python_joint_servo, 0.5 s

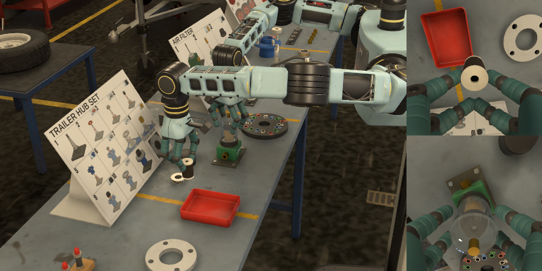R joints 101 14 -108 83 103 -76 103, 490 -17 118, 0 0 -100, 80 -61 0, 48, tips 19 -33 131, 19 32 131, -19 32 131, -19 -32 131. L joints 115 40 -124 67 -66 82 89, 578 313 191, 0 0 -100, 36 93 0, 22, tips 18 19 131, 19 -19 130, -19 -5 125, -19 5 125. Torso joints 723. Base. Camera 340 1418 904, 14 -86 -50, -99 -14 -4
right.servo_j([1.770, 0.244, -1.893, 1.449, 1.798, -1.329, 1.797])
right.gripper.move(0.048)
right.move_thumb(0.019, -0.033, 0.131)
right.move_index(0.019, 0.032, 0.131)
right.move_middle(-0.019, 0.032, 0.131)
right.move_ring(-0.019, -0.032, 0.131)
left.servo_j([2.007, 0.692, -2.160, 1.174, -1.148, 1.437, 1.554])
left.gripper.move(0.022)
left.move_thumb(0.018, 0.019, 0.131)
left.move_index(0.019, -0.019, 0.130)
left.move_middle(-0.019, -0.005, 0.125)
left.move_ring(-0.019, 0.005, 0.125)
torso.move(0.723)
base.move(0.000, 0.000, 0.000)

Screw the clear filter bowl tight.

right.servo_j([1.716, 0.258, -1.825, 1.447, 1.737, -1.378, 0.602])
right.gripper.move(0.049)
right.move_thumb(0.018, -0.032, 0.131)
right.move_middle(-0.019, 0.033, 0.131)
left.gripper.move(0.007)
left.move_thumb(0.018, -0.006, 0.119)
left.move_index(0.023, 0.017, 0.109)
left.move_middle(-0.019, 0.014, 0.113)
left.move_ring(-0.019, -0.014, 0.112)
